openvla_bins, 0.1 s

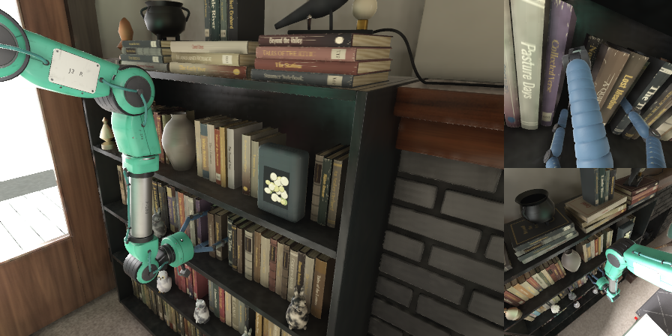R -133 228 1152, 65 -22 73, 42 -70 -58, 128. Camera 715, 1 -93 -36

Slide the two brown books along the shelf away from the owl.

125 129 126 128 128 128 229
